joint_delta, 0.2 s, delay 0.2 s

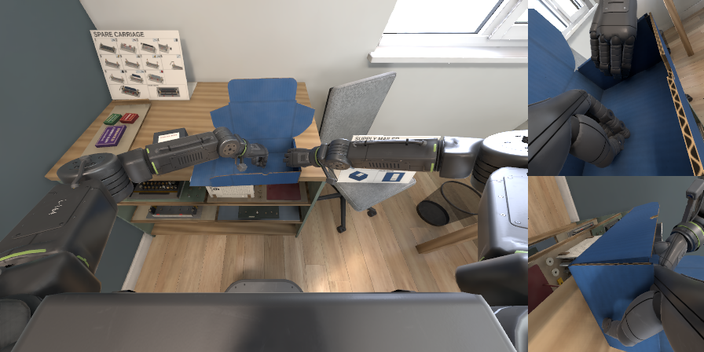R joints 88 46 -119 102 60 -12 -26, 550 -115 825, 60 1 -80, -2 100 0, 12, tips 13 28 103, 16 52 104, 4 54 105, -11 53 101, -23 55 92. L joints 68 31 -88 88 72 -37 -1, 549 9 814, 5 -9 -99, -51 85 -10, 0, tips 12 -38 99, 21 -43 106, 4 -39 104, -11 -43 102, -23 -44 92. Torso joints 680. Base. Head 0 54. Camera 120 0 1340, 58 0 -81, 0 -100 0

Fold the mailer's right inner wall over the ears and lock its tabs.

R522491468488518533476488t504509497i500501500m500500500r500501500l500501500 L497496497490503499493500t495502501i499500500m500498501r500500500l500500500 T499 E500499
